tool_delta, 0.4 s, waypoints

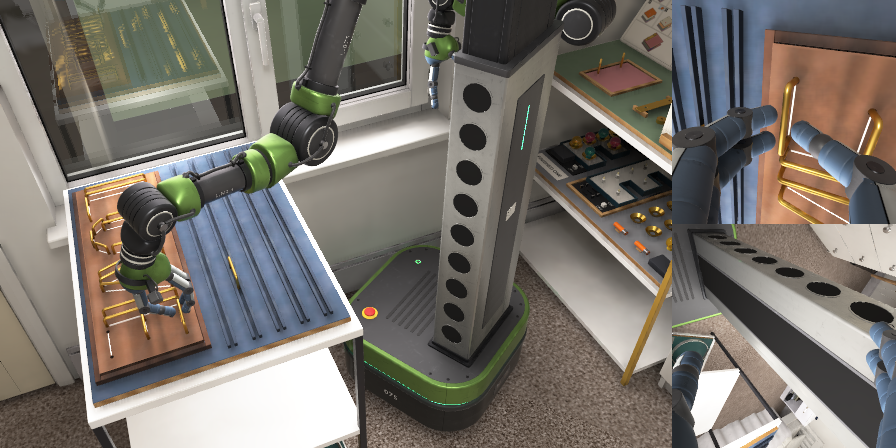R 265 844 1433, 34 71 -61, 72 -62 -32, 126, tips 0 -75 146, 12 74 147, -12 74 147. L -346 897 792, 26 96 11, -89 28 -36, 11, tips 0 14 145, 12 -14 147, -12 -14 146. Base. Camera 1754, -3 67 75, 100 5 0

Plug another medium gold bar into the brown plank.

R500500500500500500500 L500499498498500500499t500498500i500502500m500502500 B500500500
